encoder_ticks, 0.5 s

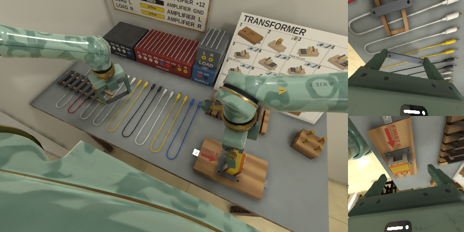R joints 98 11 -110 111 -127 107 -24, 351 -64 137, 0 -30 -95, 100 1 0, 110. L joints 86 75 -109 108 97 -74 -62, 391 407 61, 1 0 -100, 87 -49 0, 95. Torso joints 336. Base. Head 25 60. Camera 127 29 576, 46 22 -86, 43 -90 0
3163,2173,797,3317,598,3269,1777,110,3029,2897,807,3276,3157,1204,1345,95,336,0,0,2048,2336,2725

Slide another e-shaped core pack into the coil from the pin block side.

3087,2485,958,3276,726,3002,1527,110,3061,2740,800,3397,3140,1126,1195,85,336,0,0,2048,2337,2724
